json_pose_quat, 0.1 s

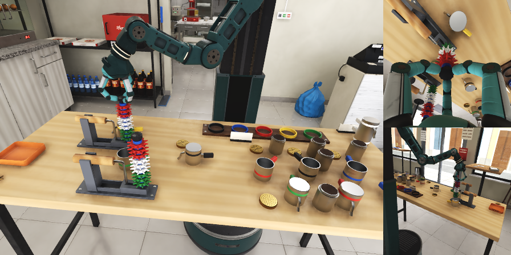R 296 -468 199, 0 0 -100, -26 96 0, 27, tips 0 -23 135, 17 10 135, -19 11 136. Base. Camera 1001 -203 521, -86 -2 -51, -4 100 3
{"arm": {"position": [0.296, -0.468, 0.199], "rotation": [0.001, 0.132, -0.991, 0.000], "gripper": 0.027, "thumb": [0.000, -0.023, 0.135], "index": [0.017, 0.010, 0.135], "middle": [-0.019, 0.011, 0.136]}, "base": [0.000, 0.000, 0.000]}

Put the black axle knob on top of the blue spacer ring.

{"arm": {"position": [0.296, -0.467, 0.199], "rotation": [0.001, 0.131, -0.991, -0.001], "gripper": 0.026, "thumb": [0.000, -0.021, 0.136], "index": [0.018, 0.011, 0.136], "middle": [-0.017, 0.010, 0.136]}}
